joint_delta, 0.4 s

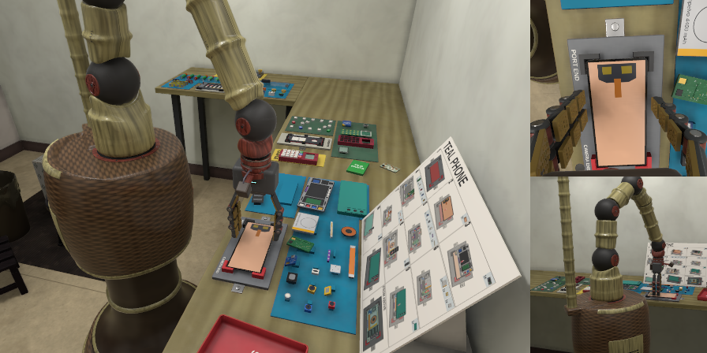R joints 63 6 41 104 2 29 -113, 239 -405 39, 1 1 -100, 74 -67 0, 84. Torso joints 209. Camera -65 -991 577, 42 75 -51, 88 -48 2

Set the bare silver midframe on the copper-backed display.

R414498484491496527605500
